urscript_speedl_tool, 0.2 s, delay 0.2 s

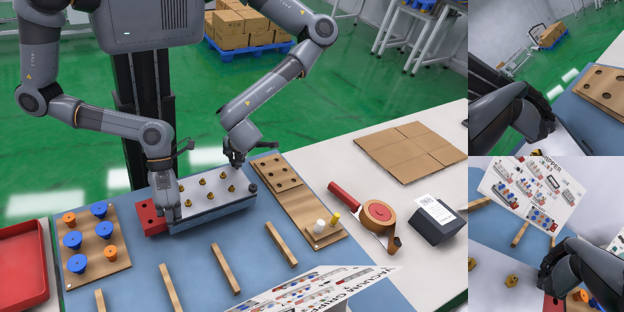R -101 722 526, 2 100 0, 27 -1 -96, 17, tips 17 29 123, 25 62 124, 6 63 124, -14 42 56. L 72 721 745, 0 100 -1, 23 -1 -97, 17, tips 18 -30 123, 25 -64 125, 6 -62 124, -14 -43 56. Base. Camera 821, 6 68 73, 100 -9 0

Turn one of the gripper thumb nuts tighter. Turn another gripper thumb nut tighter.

speedl(in_tool([0.000, 0.000, 0.000, 0.00, 0.00, 0.00]), a=5) # right
rq_move(210) # right
set_thumb([-0.038, -0.126, 0.045]) # right
set_index([0.005, 0.056, 0.020]) # right
set_middle([0.000, 0.060, 0.025]) # right
set_ring([0.000, 0.000, 0.000]) # right
speedl(in_tool([0.000, 0.000, 0.000, 0.00, 0.00, 0.00]), a=5) # left
rq_move(211) # left
set_thumb([0.015, 0.116, 0.040]) # left
set_index([0.005, -0.071, 0.020]) # left
set_middle([0.000, -0.055, 0.020]) # left
set_ring([0.000, 0.000, 0.000]) # left
set_base([0.000, 0.000, 0.00])
